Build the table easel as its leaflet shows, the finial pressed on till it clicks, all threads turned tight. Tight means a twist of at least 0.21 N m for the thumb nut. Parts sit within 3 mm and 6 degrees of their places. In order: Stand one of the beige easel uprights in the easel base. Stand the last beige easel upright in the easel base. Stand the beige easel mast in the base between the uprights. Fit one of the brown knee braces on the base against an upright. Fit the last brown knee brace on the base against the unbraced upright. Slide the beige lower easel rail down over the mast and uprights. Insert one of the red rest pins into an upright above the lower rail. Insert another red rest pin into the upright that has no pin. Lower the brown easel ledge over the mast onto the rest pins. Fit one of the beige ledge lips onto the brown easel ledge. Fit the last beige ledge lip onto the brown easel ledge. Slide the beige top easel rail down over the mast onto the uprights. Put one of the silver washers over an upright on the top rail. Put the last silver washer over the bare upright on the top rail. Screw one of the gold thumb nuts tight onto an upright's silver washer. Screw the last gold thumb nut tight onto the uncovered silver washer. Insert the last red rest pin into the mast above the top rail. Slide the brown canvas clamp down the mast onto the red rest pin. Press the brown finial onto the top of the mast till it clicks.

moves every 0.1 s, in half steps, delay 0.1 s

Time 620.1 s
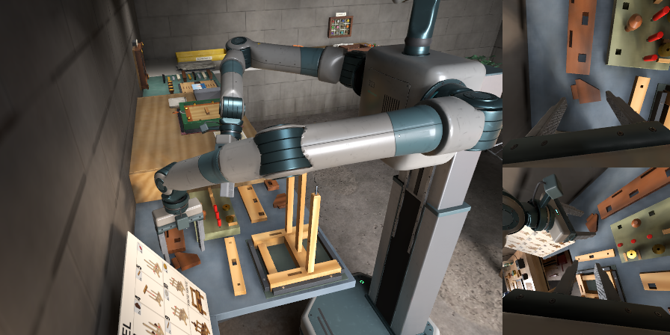C531 R482647452493580441523559577040e493567572 L449684430500600500588500548096e519580394

L504498498
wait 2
L504502498
L504510498
L504522498
L501532499
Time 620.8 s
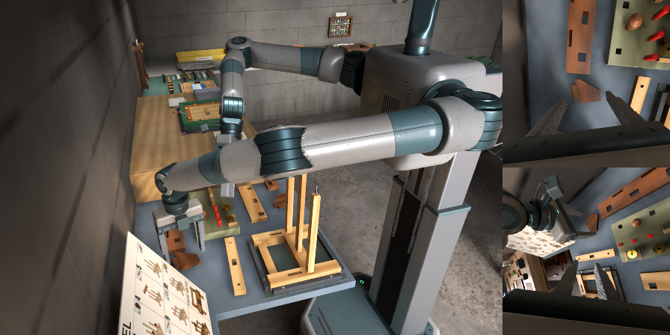C531 R482647452493580441523559577040e493567572 L450685430500600500588500548096e519581394

L501534499500498500500
L503530500
L503522500
L503514500
hold
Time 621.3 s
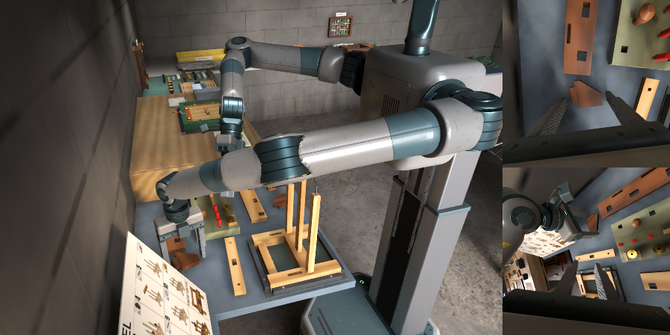C531 R482647452493580441523559577040e493567572 L449692430500600500587500549096e518586396

L504502498
hold
L504498498500500500460
L504498498500500500460
L503498500500500500460
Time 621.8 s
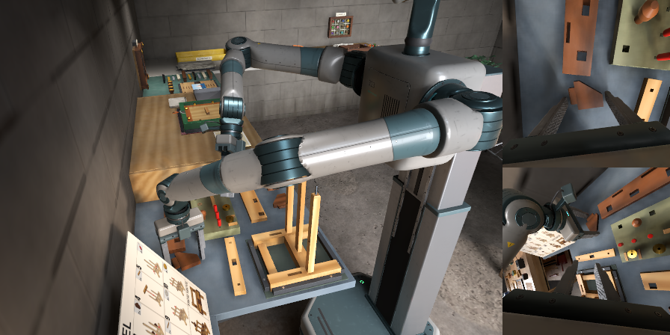C531 R482647452493580441523559577040e493567572 L450693430500600500587500549075e519586397

L503498500500500500490
L504492498500500500490
L504482498501500501490
L510466496504500498500
L520450494511498497500
L535444489520496491500
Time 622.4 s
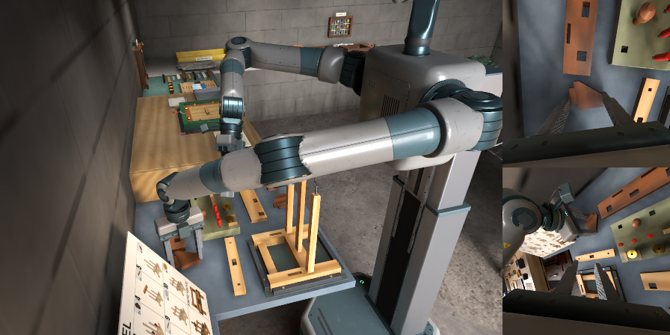C531 R482647452493580441523559577040e493567572 L450690430500600501587499549075e519583393

L549446483531492488500
L562450482539492482500
L566450483543490481500
L571448490546490481500
L571446501546490481500
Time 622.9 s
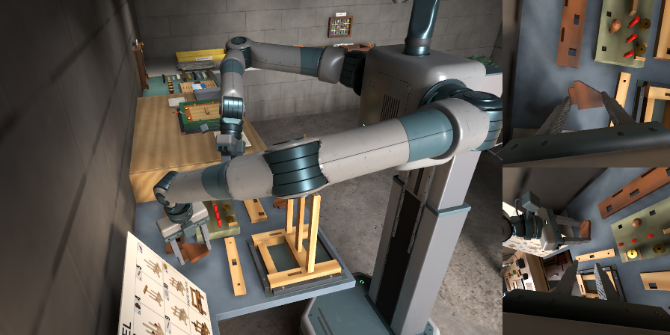C531 R482647452493580441523559577040e493567572 L461679427509597524584479551075e526580373

L567444514546490481500
L563444530545490479500
L558446544545490479500
L552446555545490482500
L548448563545492482500e521540475
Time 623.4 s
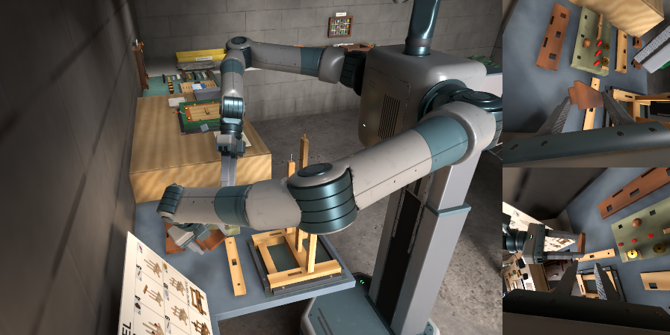C531 R482647451493580441523559577040e493567572 L473668432519582555575452546075e534586358

L541450564542492482500
L534456557538492484500
R503500500 L525466543528494488500
L518478528518496493500
L510486515510498496500
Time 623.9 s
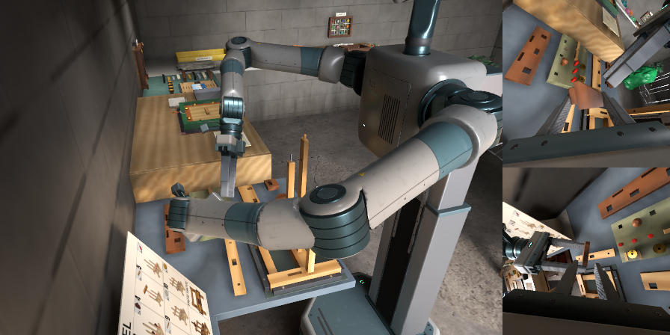C531 R482647452493580441523559577040e493567572 L480659444523562575567434534075e538592355

hold
hold
hold
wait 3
R503504494
R500512489e493506482
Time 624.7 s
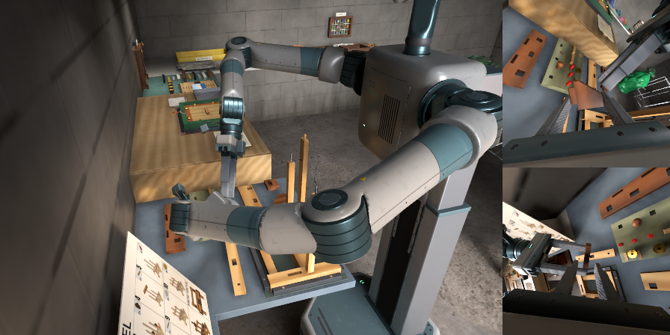C531 R482647451493580441523559577040e493568572 L481658445523559577565432533075e538593355

R499526477499500501500e488514472
R498536470 L503498500
R499542466497500500500
R498540470
R499530477
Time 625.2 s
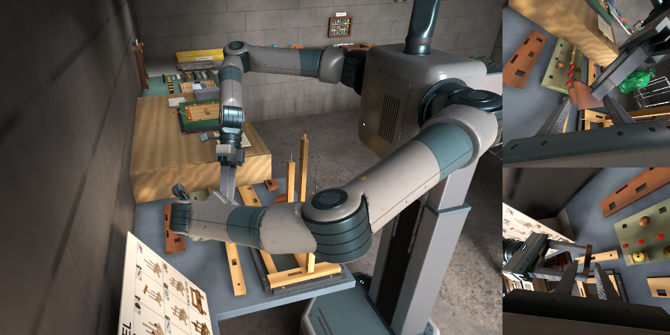C531 R481655446493580440523560577040e490572566 L481658445523559577565432533075e538593355

R501518484
hold
R501502496
hold
R503500500499500501460
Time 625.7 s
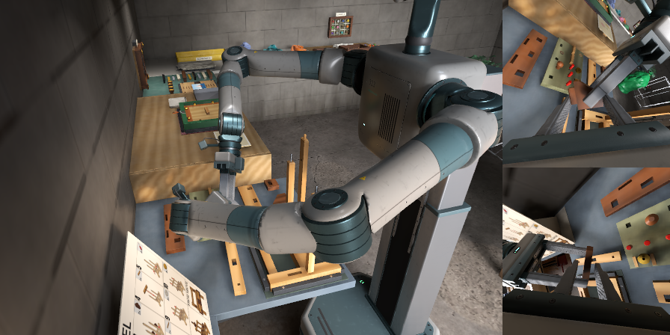C531 R481657444493579440523560577040e490574564 L481658445523559577565432533075e538593355

hold
hold
hold
R503498500500500500500 L503498500503500500500
hold
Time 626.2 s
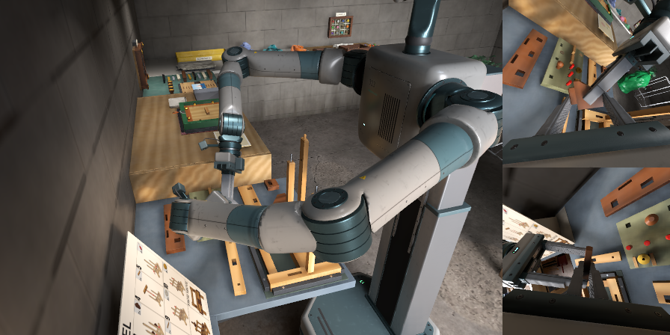C531 R481657444493579440523560577013e490575564 L481658445523560577565432533075e538592355

hold
hold
R503496500
hold
hold
R503496500
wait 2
L503498500500500500519
hold
R503496503
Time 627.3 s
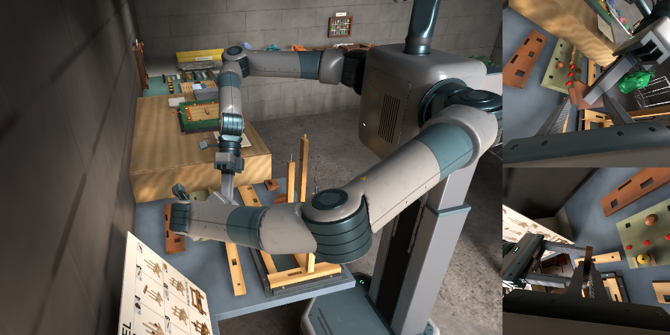C531 R481657444493580440523560577013e490574564 L481658445523559577565432533091e538593355

hold
L501494496
L498486487
L494474469501502501500
L492462451500504503500
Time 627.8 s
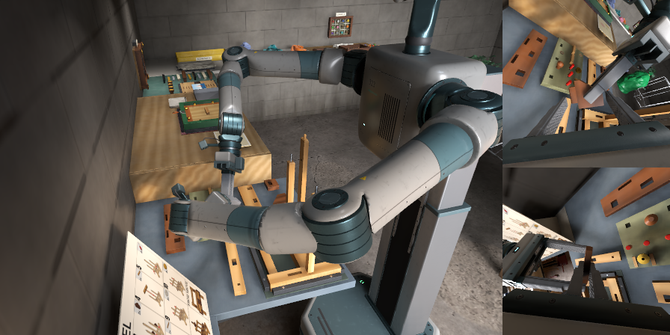C531 R481657444493579440523560576013e490574565 L481657443524559577565432532094e538592354

R506500500503498500500 L497458439500510506500
R514502500506496497500 L507460438500520511500
R527508504511488491500 L520468442499530516466
R541514506517482485500 L530476448499538521500
R553518509522476480500 L536482451498542523500
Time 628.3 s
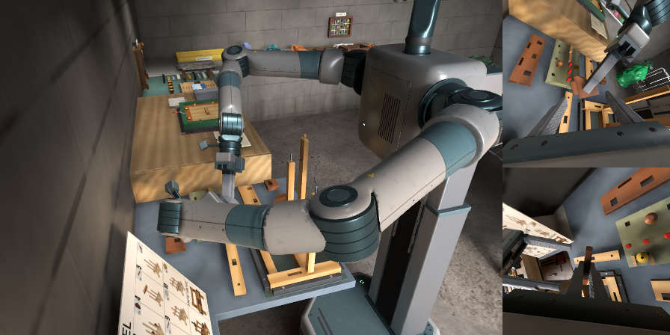C531 R483658444497582443522557580013e489572562 L481650432529561574574437524077e540588351

R562520510525472477500 L539484451498544523500
R567520511528468474500 L539484451498544523500
R568520513528468474500e487506438 L537484452498544523500
R570518514528468474500e487514435 L537484452498544523500e503476494
R570518514528468474500e489518431 L537486452498544523500e504474493
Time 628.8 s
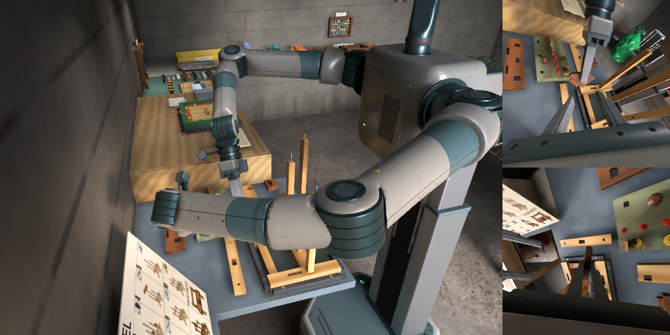C531 R495663447522589461512537592013e487572551 L489647421539568562587451499060e541584349

R567516514528468474500 L536484451498544523500
R565518516528468474500 L537486452498544523500
R565518516529468475500 L536484451498544523500
R564516517529468475500 L534484453499544524500
R563516516529468475500 L534486453498544523500
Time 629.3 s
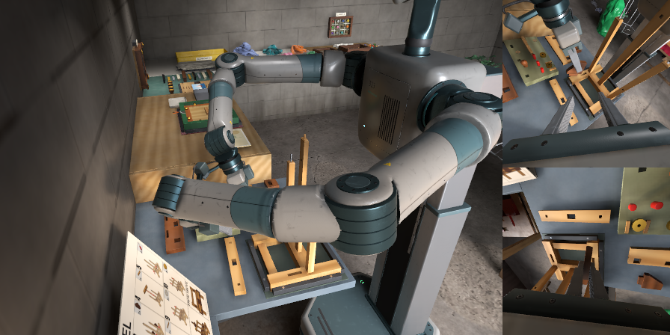C531 R509667450545588487495517598013e485577536 L496644411544576548590466471060e544578345

R560516516526470475500 L533486451498544523500
R553518514524474478500 L531484453498544523500
R543522513519478483500 L531484453498542523500
R529522511513484490500 L531484453498542523500e526476475
R517520505 L530484454498542523500
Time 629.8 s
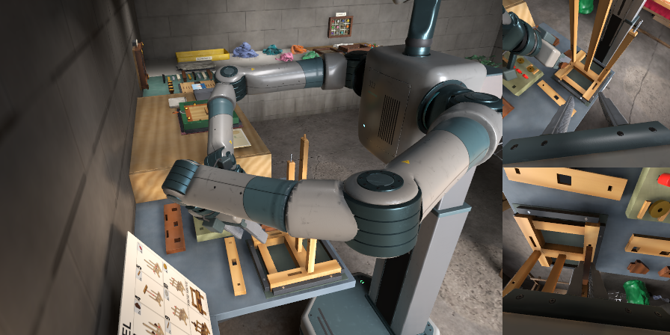C531 R520671452558580513477502597013e486584521 L502642401543584533581480445060e550574339

R507512504 L530484454498544523500
R503508503501500499500 L532486455498544523500
L530484454499544524500
L530484454498544523500
L530484454498544523500
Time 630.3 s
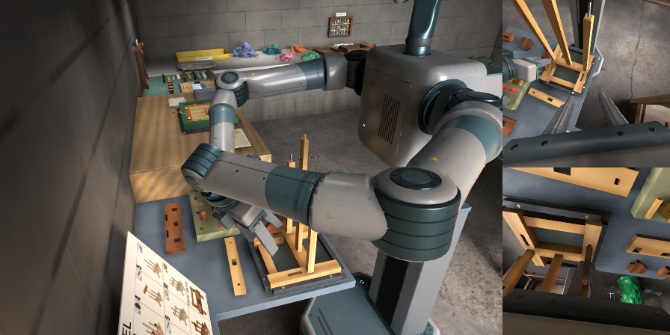C531 R521674453560579516474500597013e486586520 L508639391536591519562492422060e558570333

L529484456498544523500
L527484454498542523500
L526482456498542523500e549484469
L526484456498542523500
L527482457498544523500
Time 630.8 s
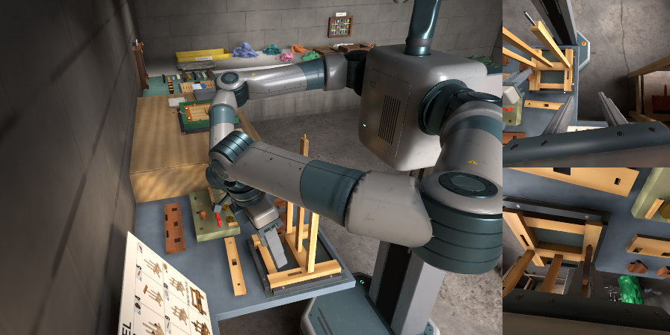C531 R521674453560579516474500597013e486586520 L514636380524597508535499406060e569567325

L527482457498544523500
L527482457499544524500
L526484458498542523500
L525484460498540523500
L520484467498536520500
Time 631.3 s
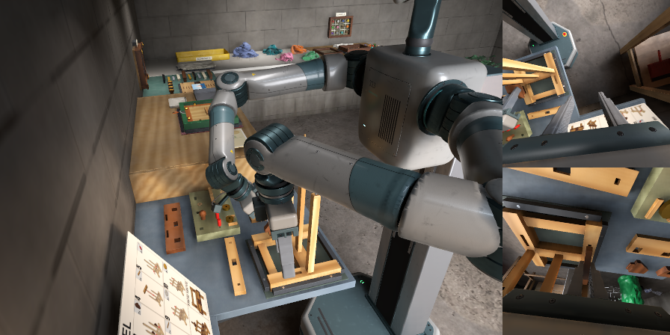C531 R521674453560579516474500597013e486586520 L520633370507600501501501400060e583567318

L518486476499528516500
L511490486499518510500
hold
hold
hold
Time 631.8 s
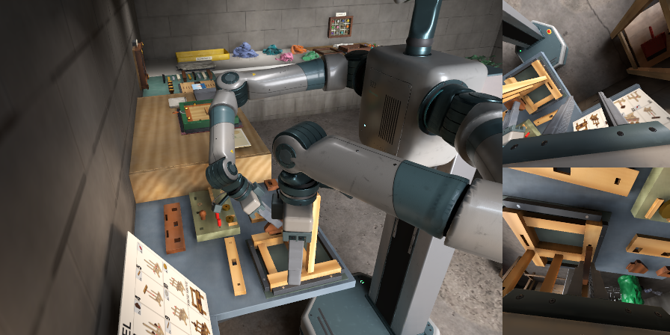C531 R521674453560579516474500597013e486586520 L522631366500600500488500401060e590567316

L503498503
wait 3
L502498504
R502500504 L500498506
hold
hold
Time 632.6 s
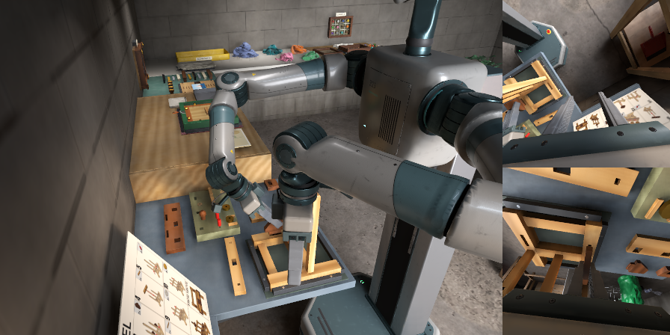C531 R521674453560579516474500597013e486586520 L522631366500600500488500401060e590567316

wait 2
R502498504499500501500
R503500506
R503504506
R504508504
R503512503
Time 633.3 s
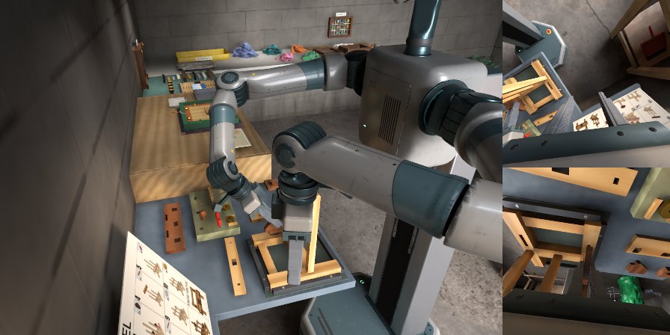C531 R521675453559579515474500597013e486586521 L522631367500600500488500401060e590567316

R503512503e501504490
R501512501e501502490
R500514503500500503500e501504490
R500514503
R500514503
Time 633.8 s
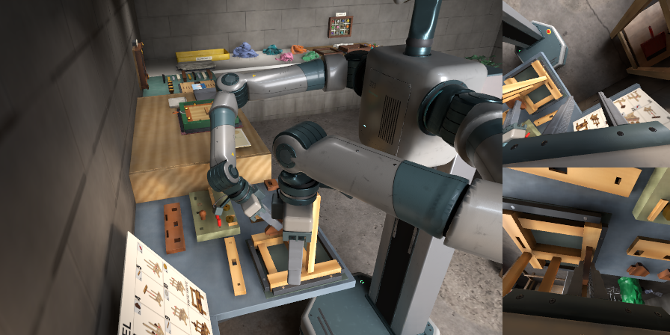C531 R521678453559579516474500597013e486587520 L522631366500600500488500401060e590567316

R500512503
hold
hold
R501498501500500500500
hold
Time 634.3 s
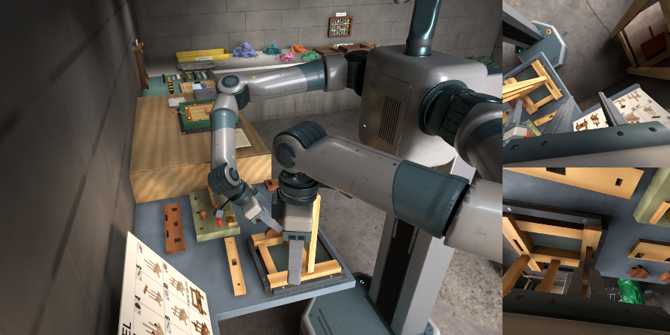C531 R521679453559579516474500597013e487588519 L522631367500600500488500401060e590567316

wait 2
R503498503499500501510 L502496504500500500480
L502494510500496497500
L499490518500490494500
R500498503 L495484534498478487500
L491478547500470483500
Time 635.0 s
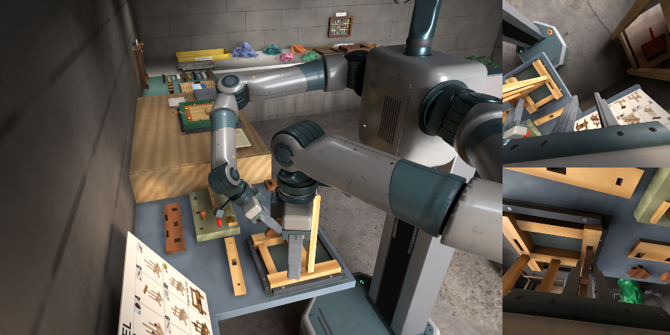C531 R522679453559579515474500597023e486588520 L522630368502600500491500400040e587567317

R493492502 L489474558499462477500
R486484500 L489470564501458476500
R473468496 L490468565499456475500
R462454499 L490468565499458475500
R451452517499500504500 L489468567499458475500e429478545
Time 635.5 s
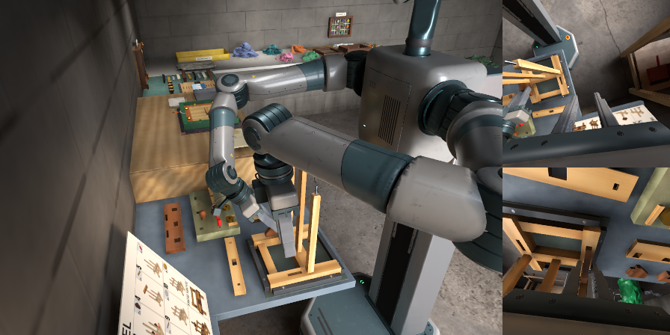C531 R518676453559579515474500597023e486586520 L519625380518598503520499402040e571563325

R444460541499498507500 L489468567499458475500e435478545
R444476573497498509500 L487468568499456477500e436482547
R448488597497496511540 L487468571498456476500e440486545
R464496615496496513540 L486468570499456475500e443488545
R482500623496496516540 L486468570501456476500e451486542
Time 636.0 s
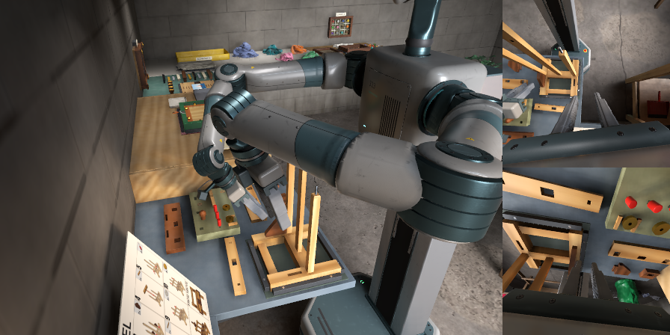C531 R506670467553583515473500596063e485579534 L515618395535593512551492414040e559558334

R504504626496498516533 L487468568501456476500
R523508624497498514500e515476617 L487466568501458476500e471496528
R541514617496496513500e519482610 L487466568499458475500e458494541
R556524606496496513500e522490599 L485468568499458475500e458496541
R573536592496496513500e522502584 L485468568499456475500e463494539
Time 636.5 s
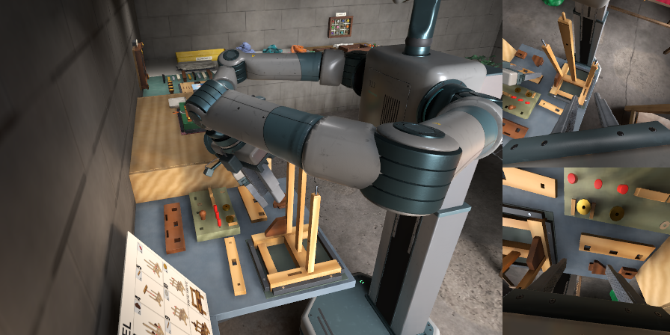C531 R509672490544589513471500596096e488574559 L513612407545586523571482432040e550556342

R581546577496498513500 L485468568501456476500e468496533
R580550558497498511500 L485468568501456476500e472494532
R570546542499498510500 L483468567501456476500
R550534526499498507500 L482466568501456476500
R529522514 L482466568501456476500
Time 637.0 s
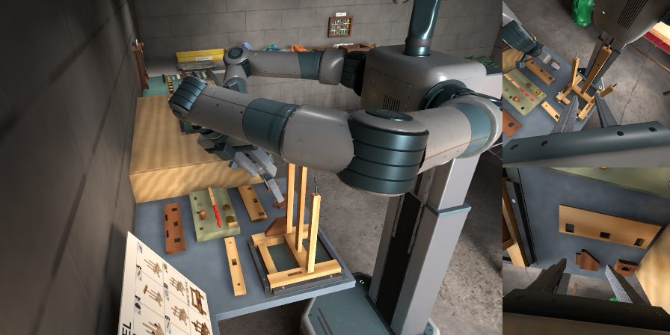C531 R524682504536592512469500595096e491577569 L509606422550578538584467457040e545554348

L482466568501458476500
R506504503 L482468568501456476500
R504500501 L482468568501456476500
L482468568499456475500e488490519
L480466567499456475500
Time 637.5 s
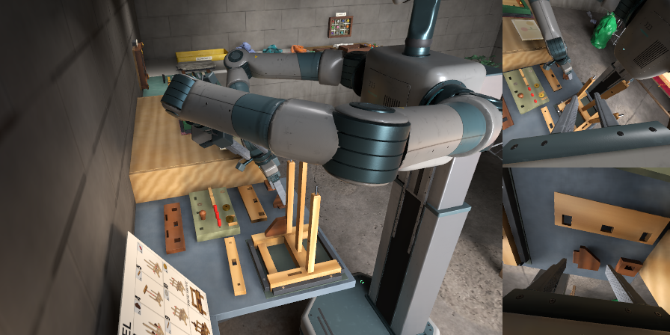C531 R526684505535593511469500595096e491578570 L504599436548569554586452484040e542553352

L480466567501456476500
L480468564501458476500
L482470560501462479500
L485476547501468482500
L489482534501476487500
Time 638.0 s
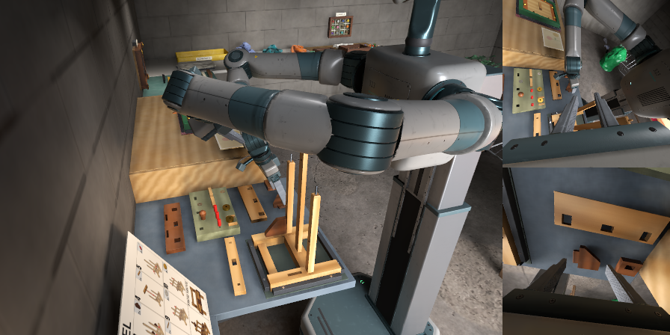C531 R526684505535593511469500595096e491578570 L499593450542561567577437509040e540551354

L495488520
hold
L503496503500498500500
hold
hold
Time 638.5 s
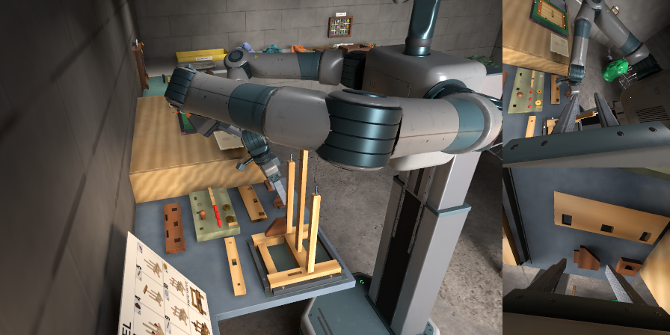C531 R526684505535593511469500595096e491578570 L498591453538559571573434516040e541550354

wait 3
R503500497 L503500497
hold
hold
L504498498
L504498498
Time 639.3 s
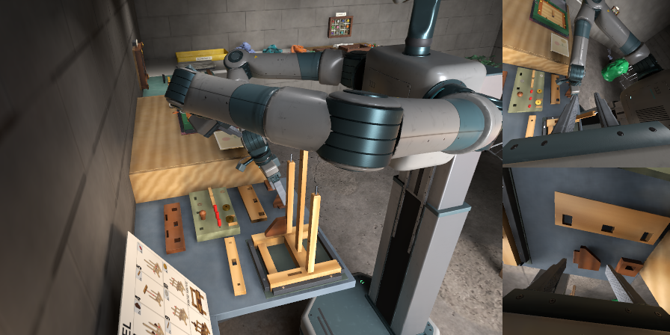C531 R526684505535593511469500595096e491578569 L498591453538559571573434516040e541550354

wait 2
R503502500
R504508501
R509516503
R511524505
R514528505
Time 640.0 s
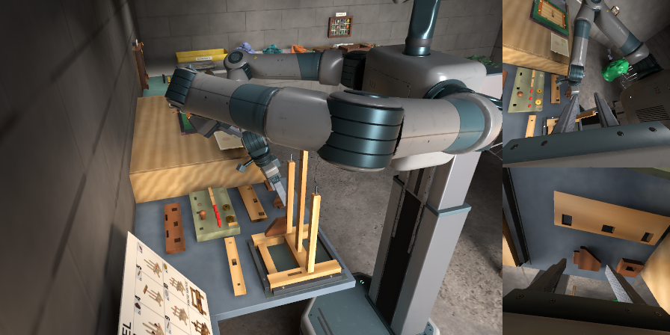C531 R527686505535593511469500595096e491580569 L498591453538559571573434516040e541550354

R513530504
R511526503
R509518503
R506510503
hold
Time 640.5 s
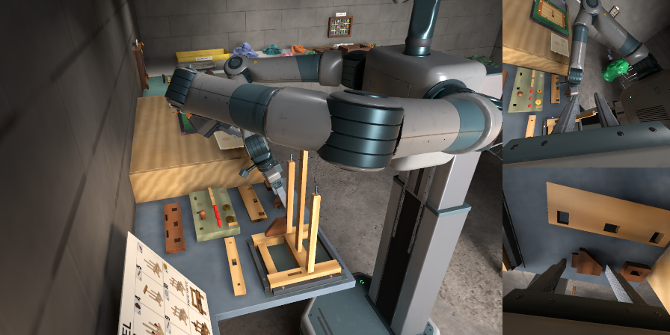C531 R529691506535593511469500595096e491584569 L498591453538559571573434516040e541550354

hold
R503498500500500500460
R503498500500500500460
R503498500500500500460
R501498499500500500490
